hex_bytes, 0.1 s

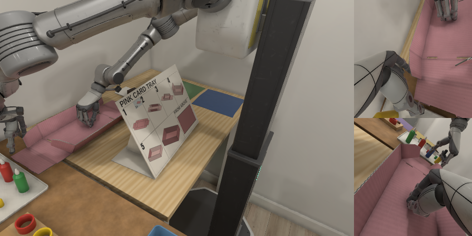R -340 612 864, -3 100 -5, -60 -6 -80, 0, tips 18 47 132, 23 55 135, 6 51 134, -11 55 131. L -530 575 667, 3 99 -16, 21 -17 -96, 57, tips 10 -1 134, 16 -101 135, 7 -47 80, -11 -44 71. Base. Camera 630, 4 54 84, 100 -7 0

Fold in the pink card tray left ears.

800800800800800800FFF8008008007FD7F380280080080080080080085F81A7D98487E988172F800800800800800800800800800800800800800800800
